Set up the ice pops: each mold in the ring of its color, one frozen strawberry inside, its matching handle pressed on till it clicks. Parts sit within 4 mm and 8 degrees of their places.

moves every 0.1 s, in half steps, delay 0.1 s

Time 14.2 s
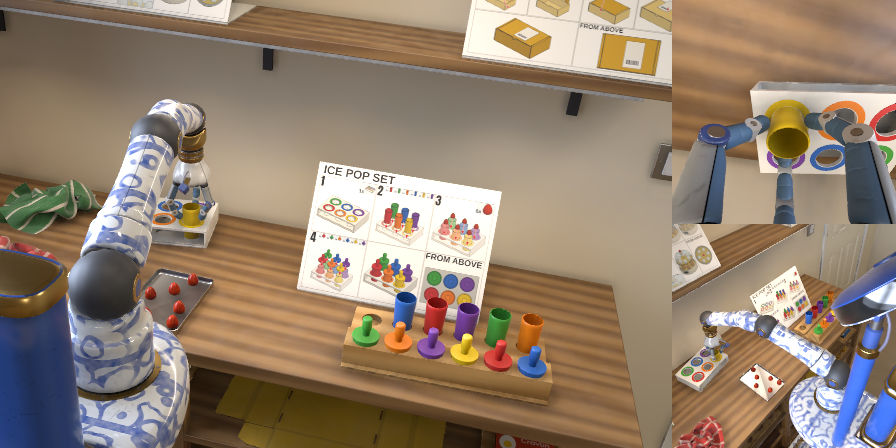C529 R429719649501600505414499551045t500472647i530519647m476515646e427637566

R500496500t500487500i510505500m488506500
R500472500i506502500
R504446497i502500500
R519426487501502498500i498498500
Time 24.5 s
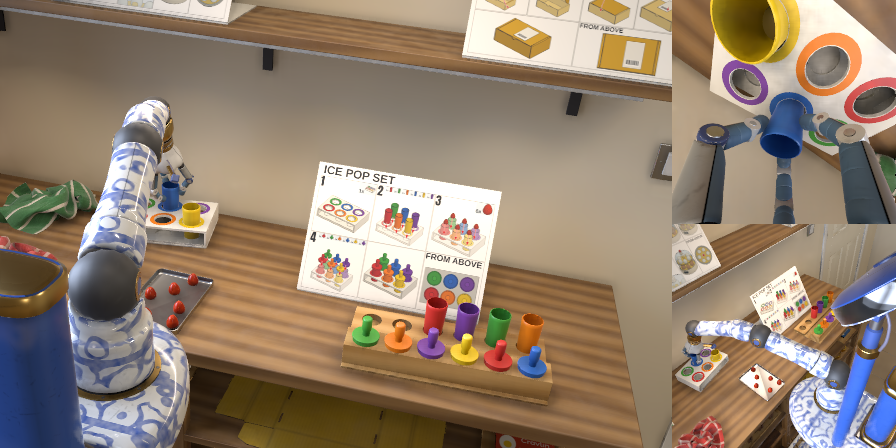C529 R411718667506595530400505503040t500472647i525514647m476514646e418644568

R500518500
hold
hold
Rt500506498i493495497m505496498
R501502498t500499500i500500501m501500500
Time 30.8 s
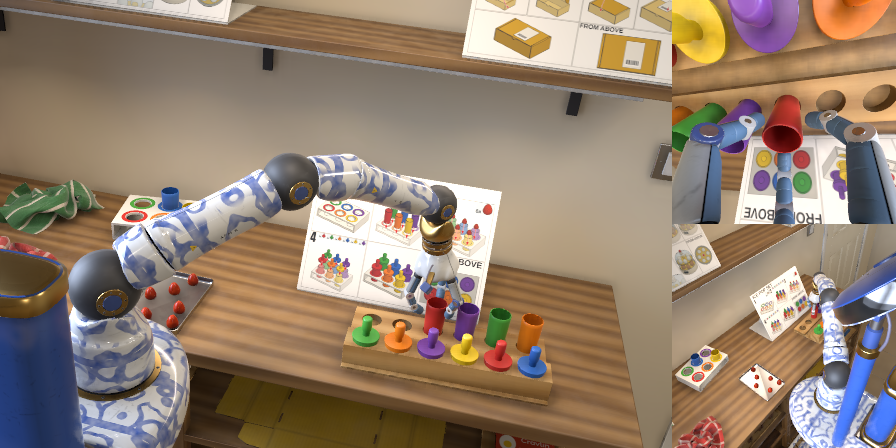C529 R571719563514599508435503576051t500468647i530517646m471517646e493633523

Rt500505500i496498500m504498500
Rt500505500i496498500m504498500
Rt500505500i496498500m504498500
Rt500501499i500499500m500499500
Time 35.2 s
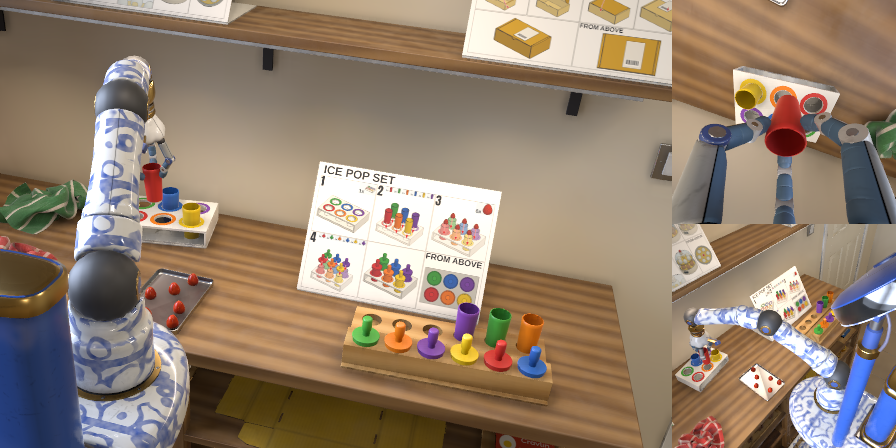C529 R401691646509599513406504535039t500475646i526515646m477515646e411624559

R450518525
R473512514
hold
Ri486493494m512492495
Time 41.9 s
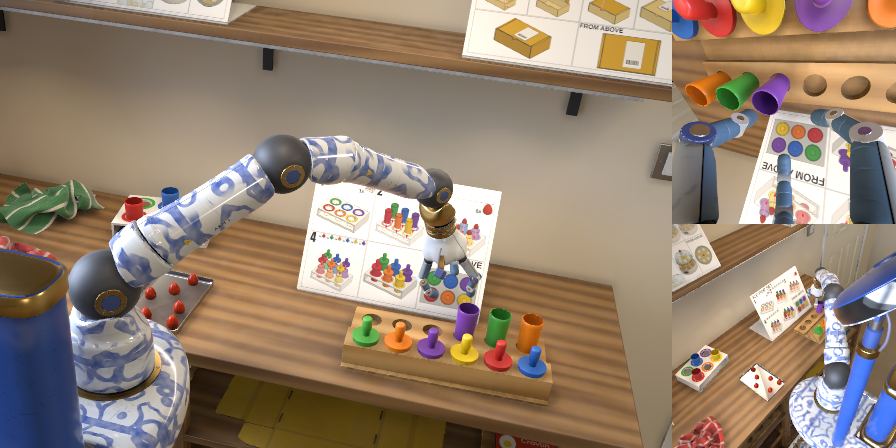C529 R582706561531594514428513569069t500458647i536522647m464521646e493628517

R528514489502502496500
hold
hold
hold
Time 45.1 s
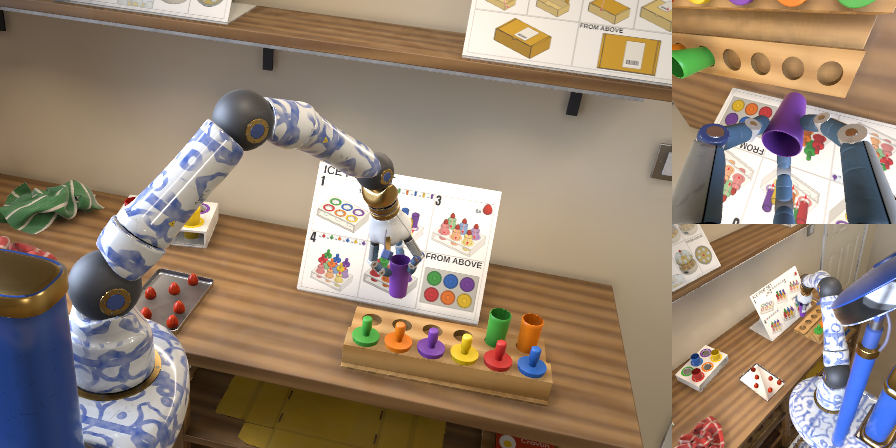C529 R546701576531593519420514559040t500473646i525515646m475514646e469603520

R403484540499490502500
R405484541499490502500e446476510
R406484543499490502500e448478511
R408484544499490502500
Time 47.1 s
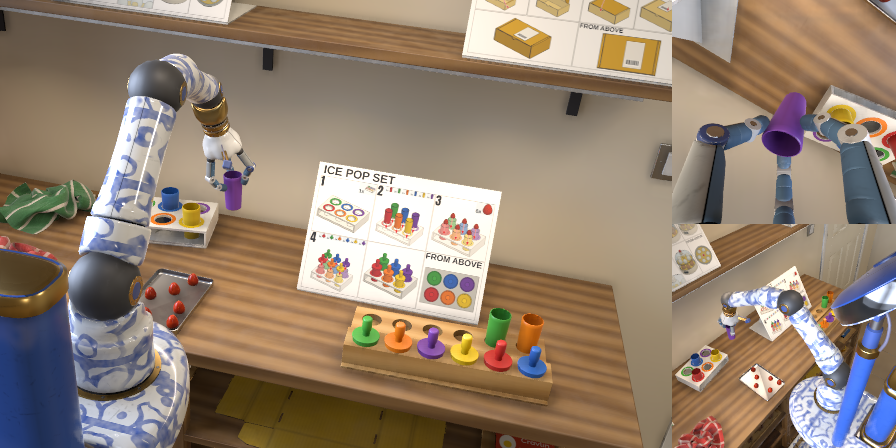C529 R449690644520594528404514524040t500473646i525515646m475514646e432608548

R430500577502490501500
R431502578503490499500
R436508573503492499500
R447518559503494499500
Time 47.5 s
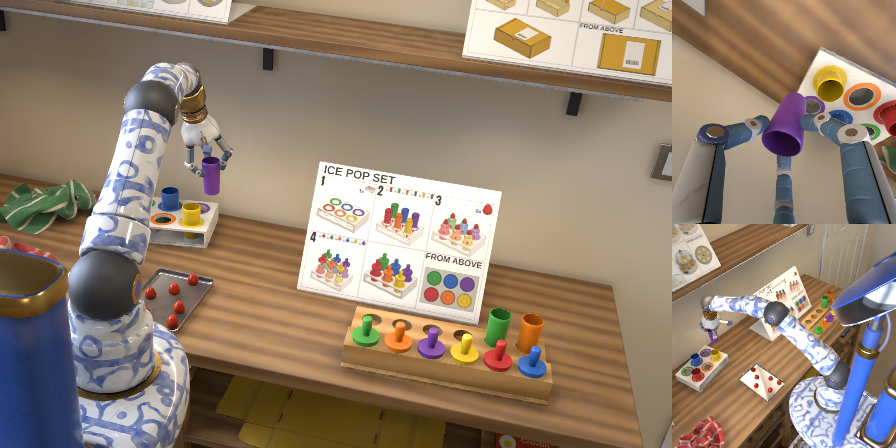C529 R436690659519594529403514517040t500473646i525515646m475514646e426625561

R464524543504494500500
R483514521
hold
hold
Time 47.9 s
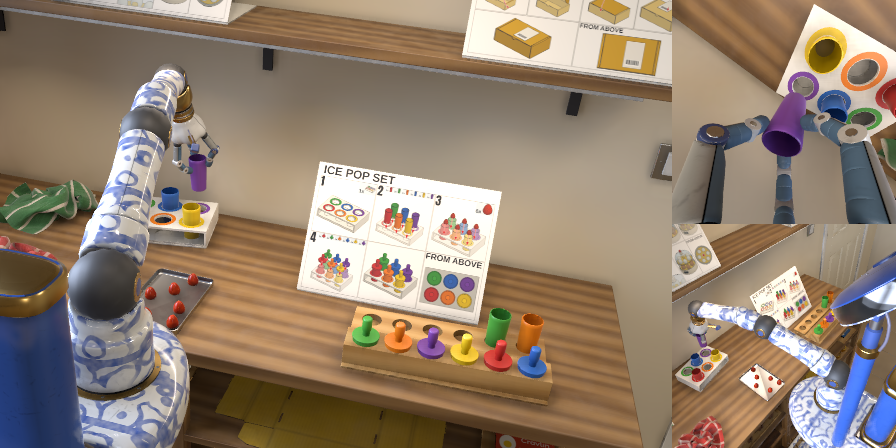C529 R429694666518593531402514515040t500473646i525515646m475514646e423633565

R502500501
hold
R500514500497500501500
R501540498496500505500
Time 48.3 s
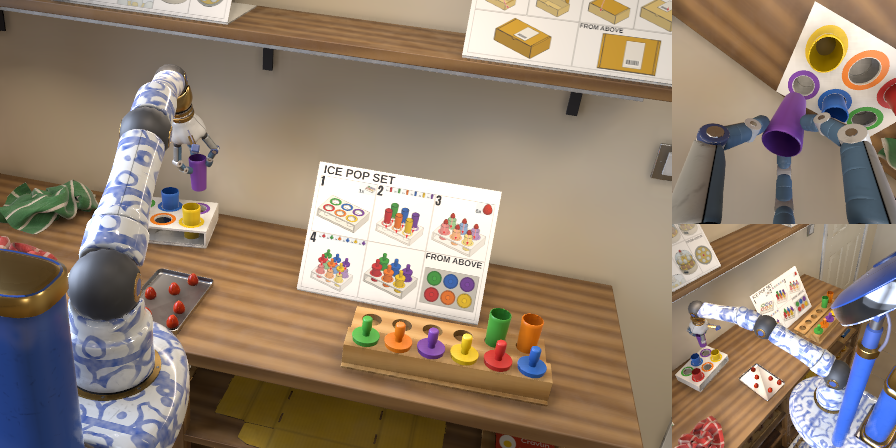C529 R429694666518593532402514515040t500473646i525515646m475514646e423635565

R501562498495500506500
R502568496496500505500
R501566498
R500562500
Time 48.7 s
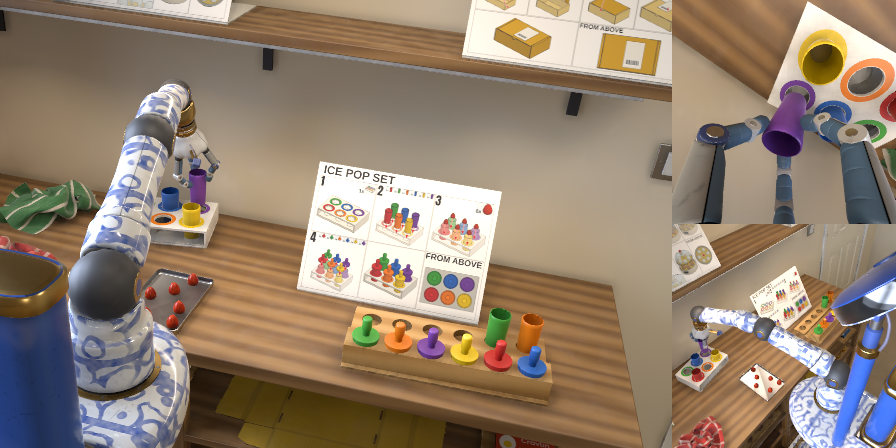C529 R429708666515595528402511514040t500473646i525515646m475514646e424639567

R502552501
R502540501
R500524500
R501510498
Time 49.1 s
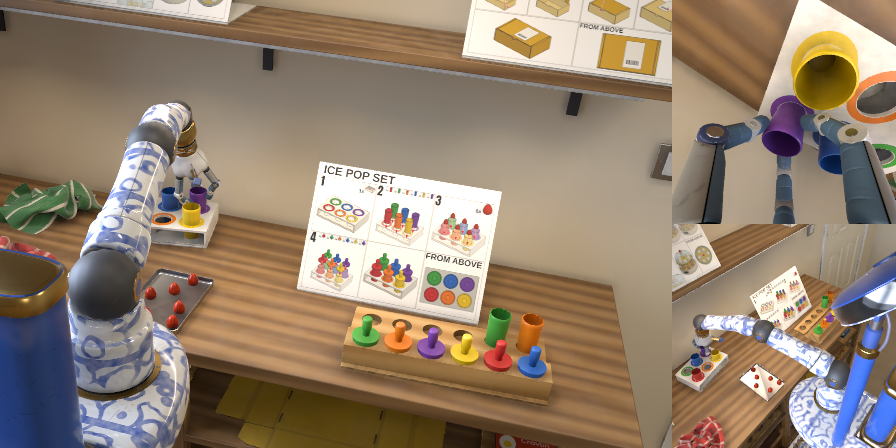C529 R429718666515595528402511514040t500473646i525515646m475514646e424643568

R501502498
hold
hold
hold
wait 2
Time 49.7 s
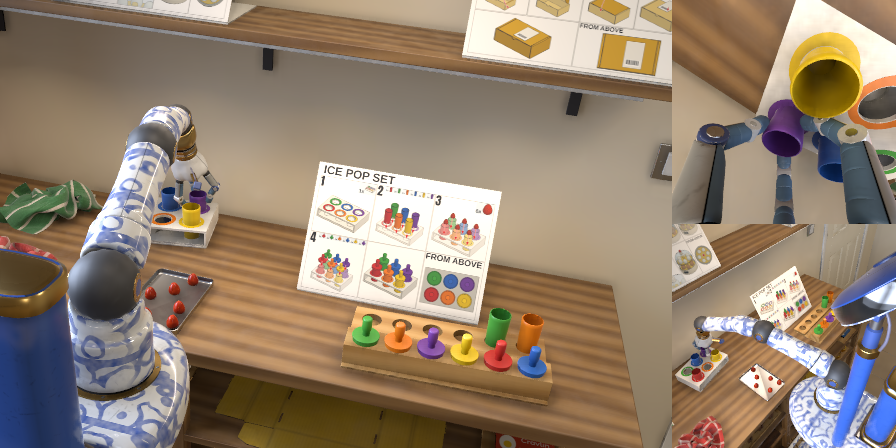C529 R429719666514595528402511514040t500473646i525515646m475514646e425642568

hold
R501500498t500505498i493496497m506496498
R501502498t500500499i499500500m501500500
Rt500499500i501500500m499500500
Rt500498500i502500500m499501500
Rt500498500i502501500m499501500
Rt500497500i503501500m498501500
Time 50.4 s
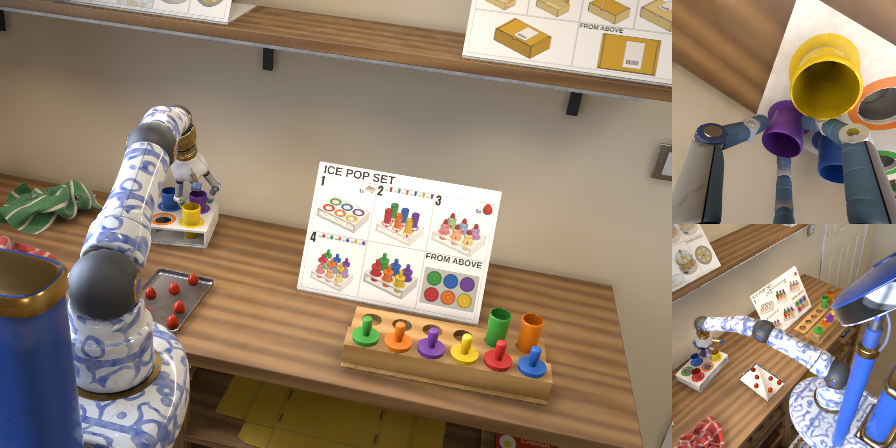C529 R429719665515595528402511514045t500471646i527516646m473516646e425642568

Rt500491500i507504500m492504500
R500494500t500488500i509505500m490506500
R500472500m493504500
R503450499m496502500
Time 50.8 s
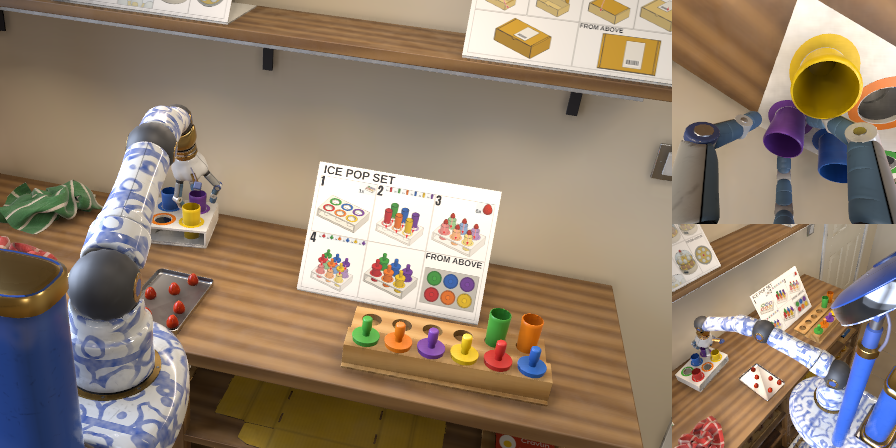C529 R429717665515595528402511514065t500459646i535520647m465520646e425641568

R508436493500502500500
R517436484500504500500
R538448463500506500500
R559462442502510501500
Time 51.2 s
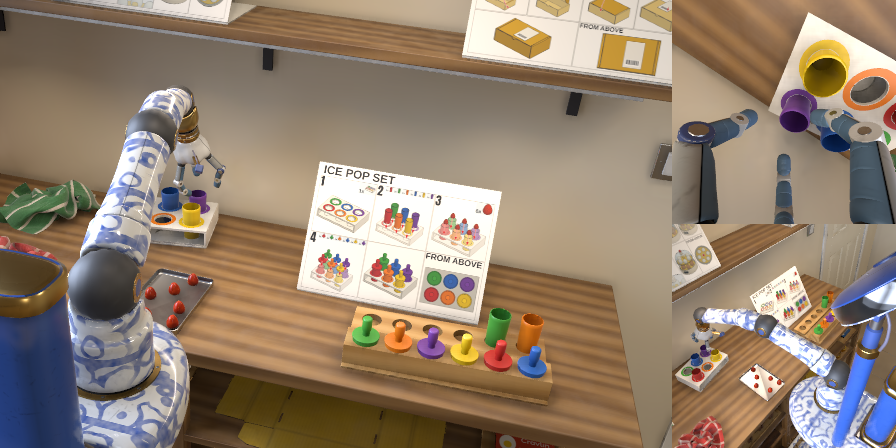C529 R434704661515595528402511517068t500458646i536521646m463521646e427630563

R571474430502514501500
R575484427502516501500
R574490429500514500500
R574492429500514500500
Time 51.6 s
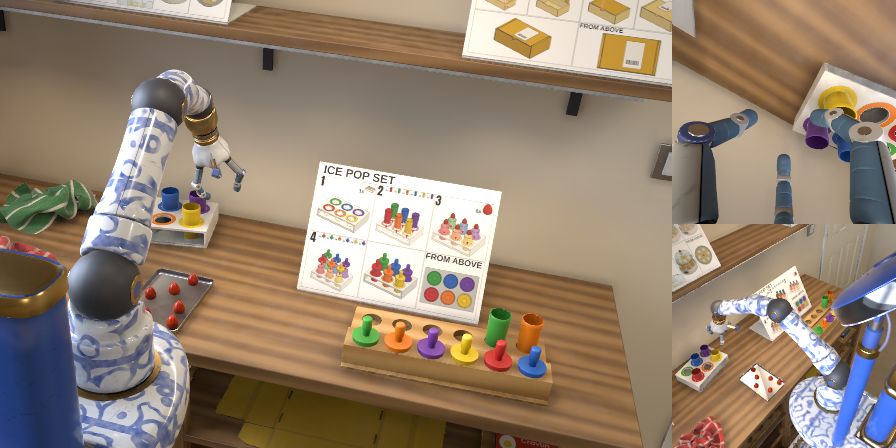C529 R450700646518594529404510528068t500458646i536521646m463521646e434612551

R577492428500514500500
R576492430500514500500
R578490431503514499500
R578490431503514499500
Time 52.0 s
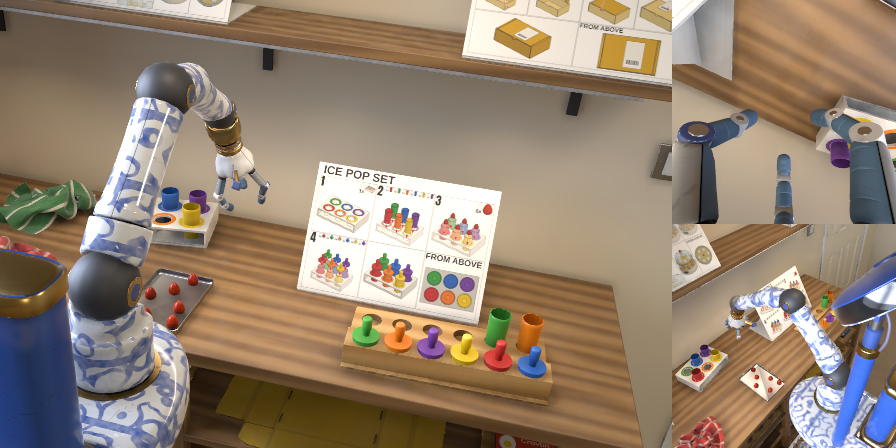C529 R467698630521593529408509538068t500458646i536521646m463521646e439602540

R579492432500514500500
R580494434500514500500
R580494436500516500500
R582492435500516500500
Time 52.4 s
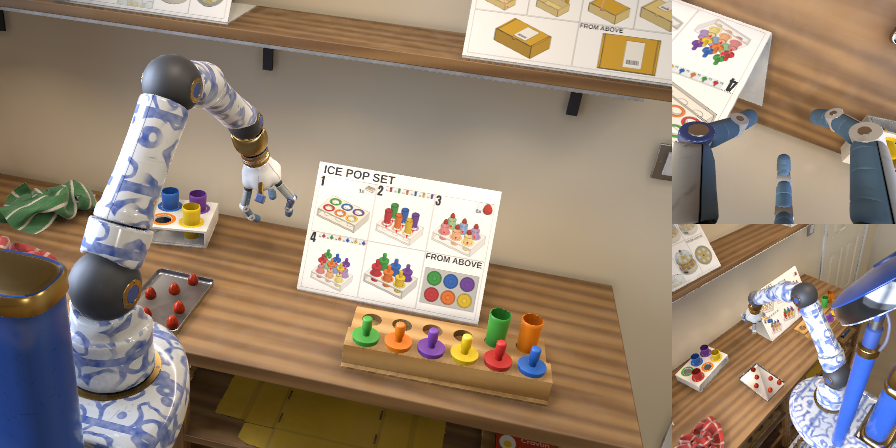C529 R484697615524593528413508548068t500458646i536521646m463521646e444597531

R583494438503514499500
R586496441503514499500
R588496442500514500500
R590498446500514500500
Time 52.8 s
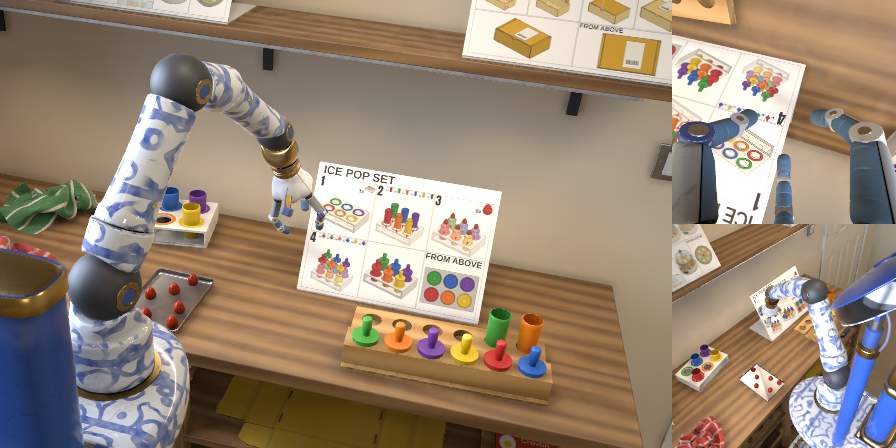C529 R503696601527593526418508557068t500458646i536521646m463521646e450595525

R591500449503516499500
R592502451503516499500
R592502451502514501500
R593504454500514500500
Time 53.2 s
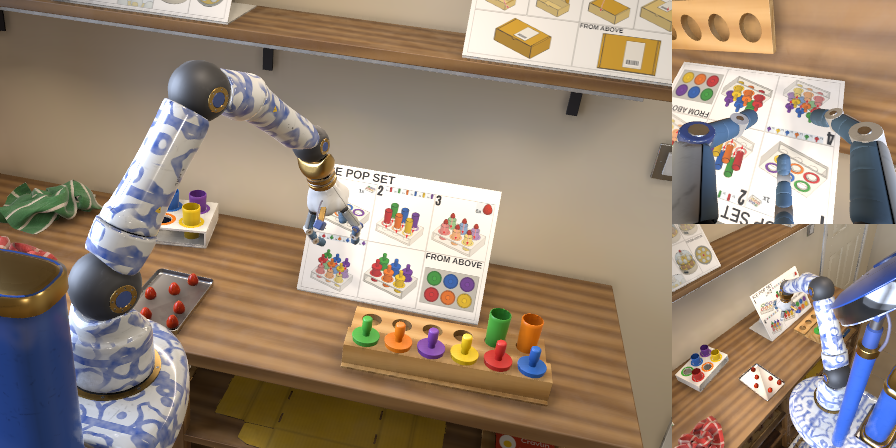C529 R523696590530592525425506566068t500458646i536521646m463521646e458597521

R594502457501514498500
R594502457503514499500
R596502457503516499500e541524498
R596504457503516499500e540528499
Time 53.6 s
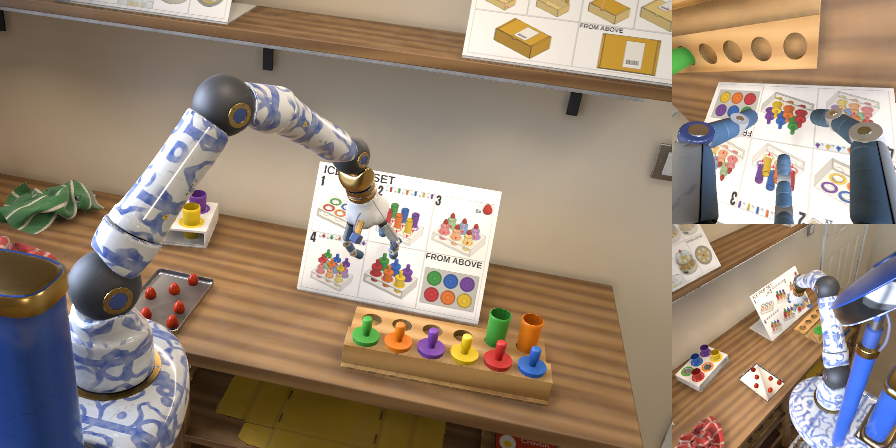C529 R545697580532592522433505574068t500458646i536521646m463521646e468602520

R596502457503514499500
R594502457503514499500
R594502457501516498500
R595502459502516496500
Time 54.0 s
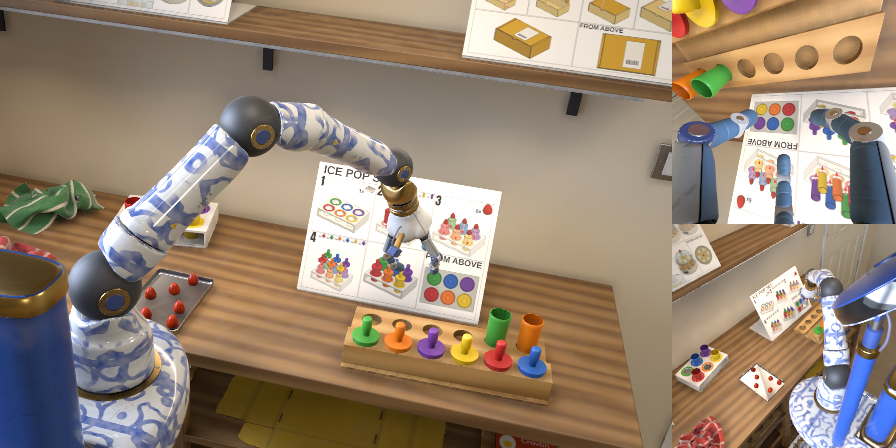C529 R566697570534592519442504582068t500458646i536521646m463521646e479610519

R595506459504514497500
R589510458503514499500
R572518466501512498500
R549524477501508498500
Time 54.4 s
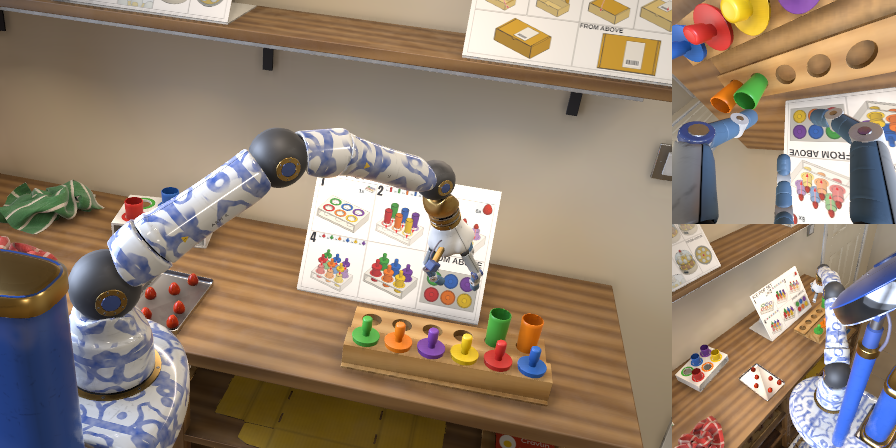C529 R584700561536592517451504587068t500458646i536521646m463521646e490623517

R525516490
R508506497
hold
hold
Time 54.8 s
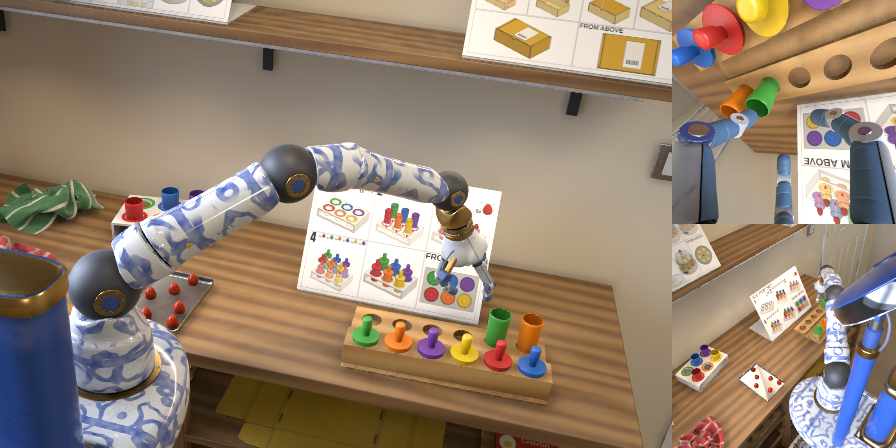C529 R588702560537591517452503588068t500458646i536521646m463521646e492626517

hold
hold
B500497500
B500488500
B500476500
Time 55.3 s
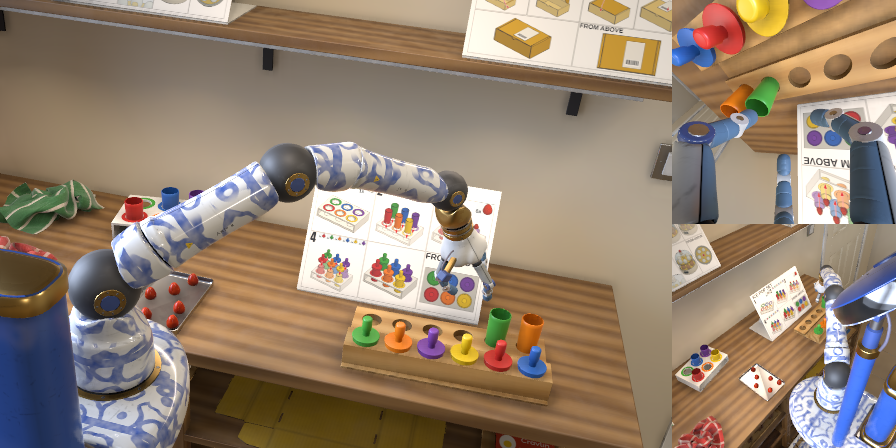C529 R588702560537591517452504588068t500458646i536521646m463521646e494626516

B500469500
B500471500
B500478500
hold
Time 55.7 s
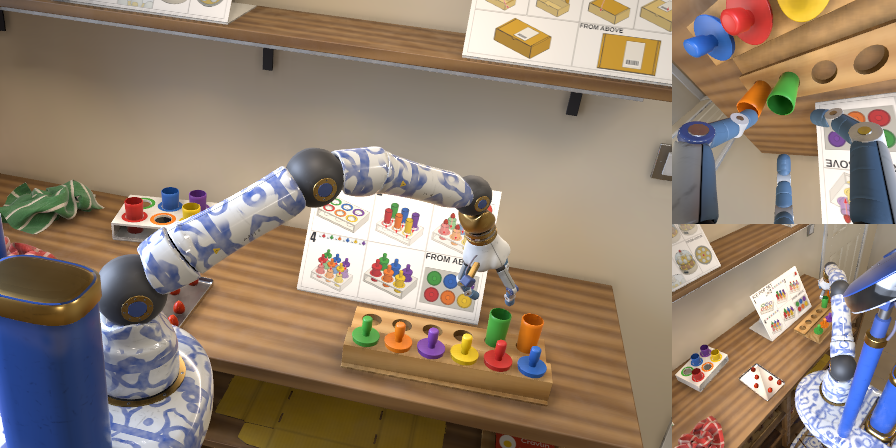C529 R602702556537591517452503588068t500458646i536521646m463521646e506626514

hold
hold
hold
hold
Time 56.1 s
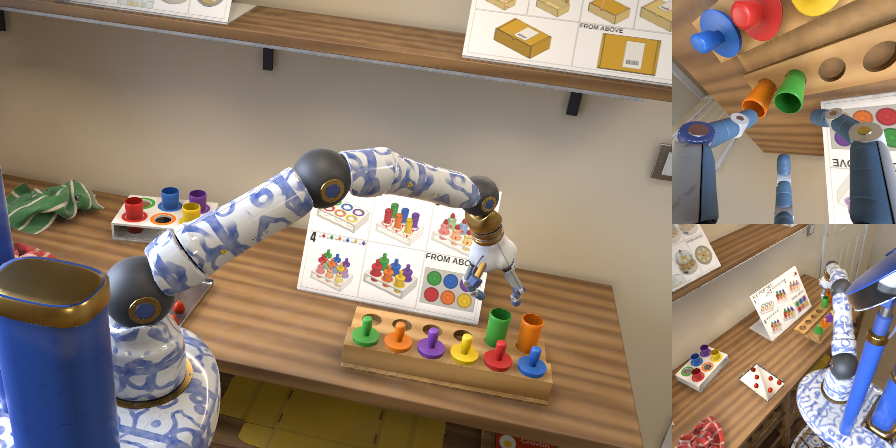C529 R602702556537591517452504588068t500458646i536521646m463521646e506626514

hold
hold
hold
R500492500
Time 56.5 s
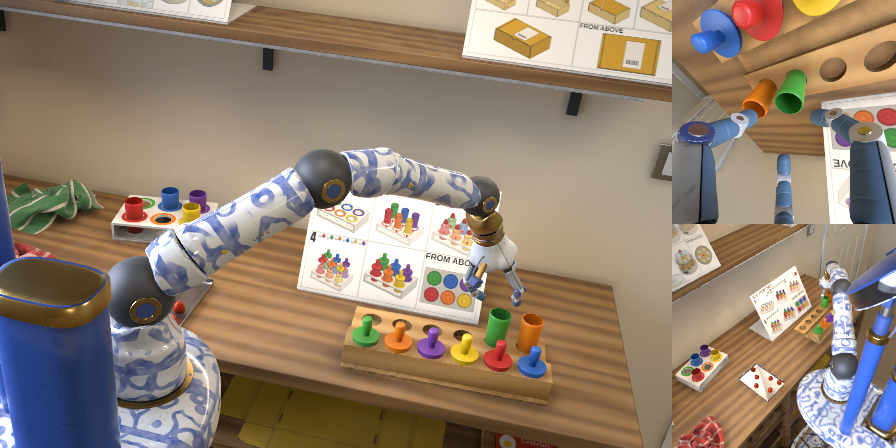C529 R602702556537591517452504588068t500458646i536521646m463521646e506626514

R500488500
R501506498
R503532499
R503544499
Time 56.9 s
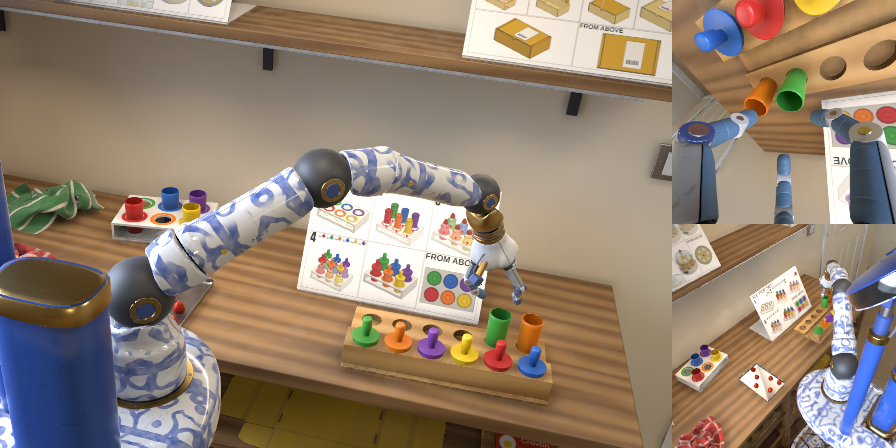C529 R602703556537591517452504588068t500458646i536521646m463521646e507627514

R503538499
R500524500
hold
hold
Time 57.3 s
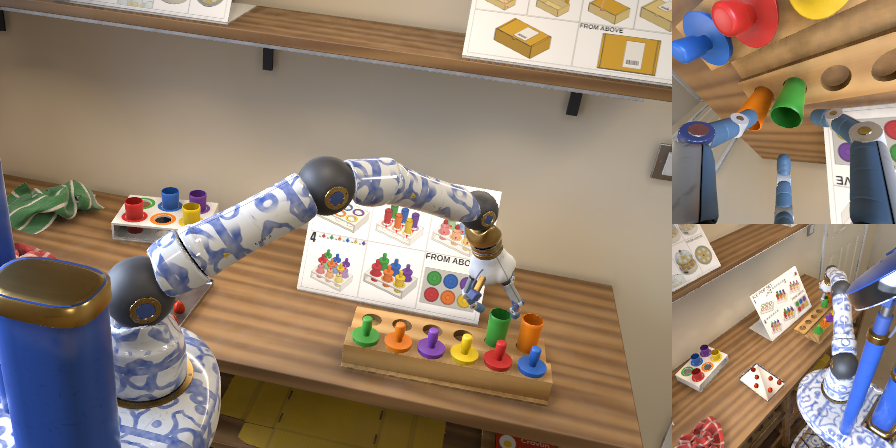C529 R602710556537591517452503588068t500458646i536521646m463521646e508629514

hold
R504516497t500504500i496497500m504498500
R506536496
R505542498t500504500i496498500m504498500
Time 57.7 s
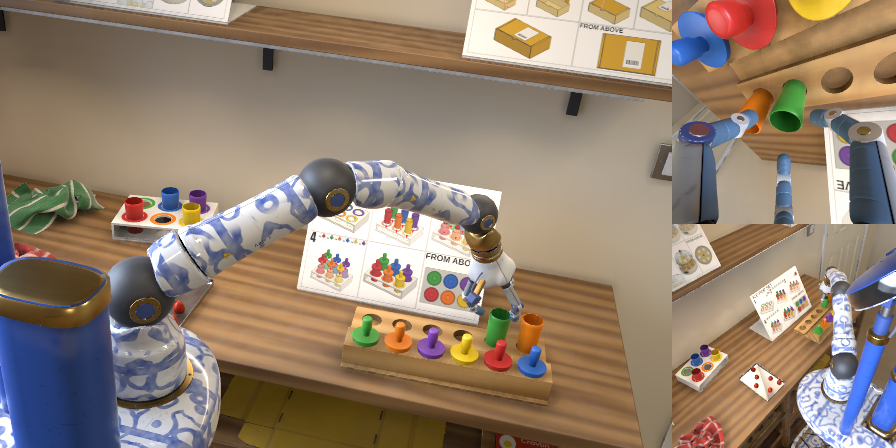C529 R603714556537591517452504588063t500461646i534519647m466520646e509631514

R502538501t500504500i496498500m504498500
R500528500t500504500i496498500m504498500
R500518500t500504500i496498500m504498500
R500508500t500504500i496498500m504498500
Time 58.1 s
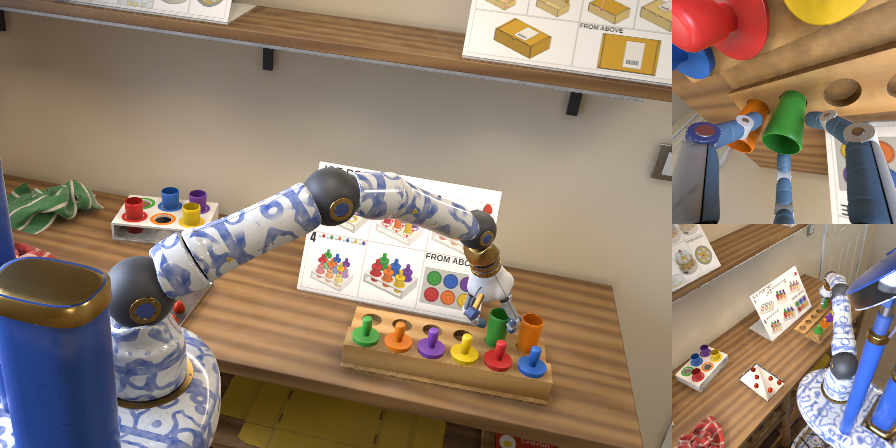C529 R603720556537591517452504588053t500465646i530517647m470517646e510634515

Rt500504500i496498500m504498500
Rt500504500i496498500m504498500
Rt500504500i496498500m504498500
Rt500504500i496497500m504498500
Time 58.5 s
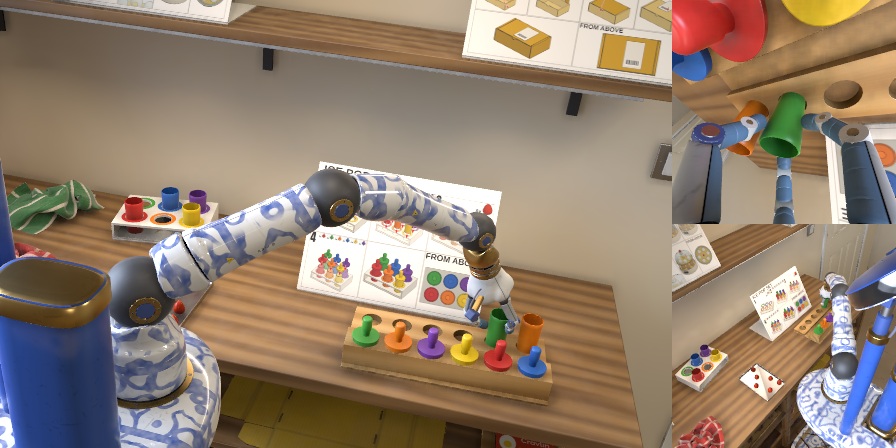C529 R603720556537591517452504588044t500470646i526515647m474515647e510635515

Rt500501500i498499499m502499499
Rt500504498i493496497m507496497
R500496500t500508497i488493495m512493495
R500480500t500510496i486492494m513492495
R498460499
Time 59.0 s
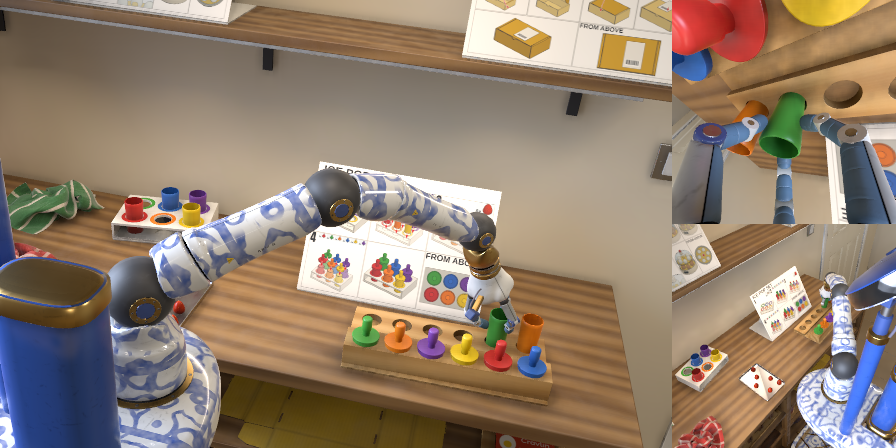C529 R603719556537591517452504588041t500471646i524514646m476514646e510634515

R498448499m511493496
R500450500t500509497
Ri488493495
R500500500
